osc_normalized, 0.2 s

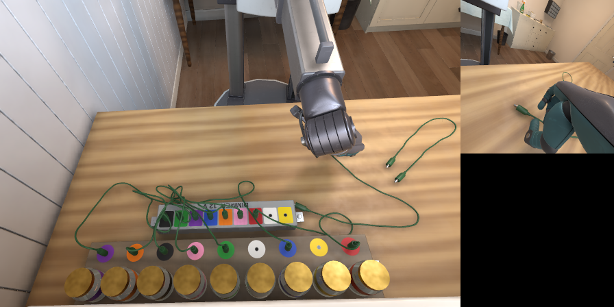R 628 159 33, -13 -10 -99, -63 78 0, 7, tips 18 29 104, 18 66 105, 6 36 87, -9 31 78, -18 32 70. Base. Camera 1026 -17 582, -55 -11 -83, -12 99 -5

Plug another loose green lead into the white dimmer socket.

[-0.067, -0.020, -0.058, -0.035, 0.031, -0.014, 0.84, 0.000, 0.000, 0.000, 0.000, 0.000, 0.000, 0.000, 0.000, 0.000, 0.000, 0.000, 0.000, 0.000, 0.000, 0.000, 0.000, 0.000, 0.000]
